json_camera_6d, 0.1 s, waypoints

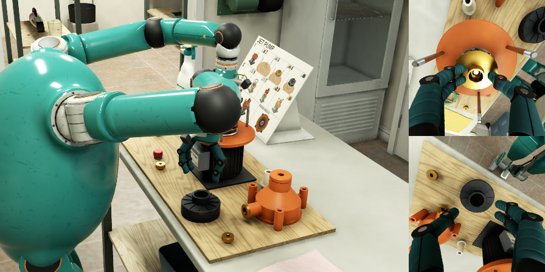R -6 89 1429, -4 91 41, -83 -26 49, 66, tips 0 -42 146, 12 41 147, -12 41 147. L 54 -57 1605, -4 91 42, -68 28 -67, 39, tips 0 28 146, 12 -27 147, -12 -28 147. Base. Camera 813, 4 -91 -42
{"right": {"position": [-0.006, 0.089, 1.429], "rotation": [-0.556, 0.323, -0.766, -0.831, -0.258, 0.494], "gripper": 0.066, "thumb": [0.000, -0.042, 0.146], "index": [0.012, 0.041, 0.147], "middle": [-0.012, 0.041, 0.147]}, "left": {"position": [0.054, -0.057, 1.605], "rotation": [0.729, 0.317, -0.606, -0.683, 0.283, -0.673], "gripper": 0.039, "thumb": [0.000, 0.028, 0.146], "index": [0.012, -0.027, 0.147], "middle": [-0.012, -0.028, 0.147]}, "base": [0.000, 0.000, 0.000]}

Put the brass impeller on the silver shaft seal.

{"right": {"position": [-0.007, 0.089, 1.429], "rotation": [-0.563, 0.319, -0.762, -0.825, -0.261, 0.501], "gripper": 0.065, "thumb": [0.000, -0.041, 0.146], "index": [0.012, 0.041, 0.147], "middle": [-0.012, 0.041, 0.147]}, "left": {"position": [0.055, -0.057, 1.605], "rotation": [0.988, -0.029, 0.155, 0.153, 0.421, -0.894], "gripper": 0.039, "thumb": [0.000, 0.028, 0.145], "index": [0.012, -0.028, 0.146], "middle": [-0.012, -0.027, 0.147]}, "base": [0.000, 0.000, 0.000]}
